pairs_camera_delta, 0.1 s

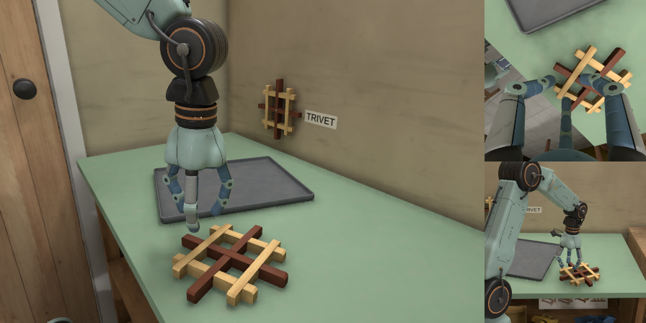R -76 81 502, -6 91 40, 85 26 -45, 45, tips 0 -26 146, 27 19 149, -27 18 149. Camera 332, 0 -94 -35

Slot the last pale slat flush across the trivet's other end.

position x=-20 y=-24 z=-9 rotation rx=-1.7 ry=+2.8 rz=-6.7 grip=-7 thumb thumb_x=+0 thumb_y=+0 thumb_z=+0 index index_x=-4 index_y=-5 index_z=-2 middle middle_x=+3 middle_y=-4 middle_z=-2
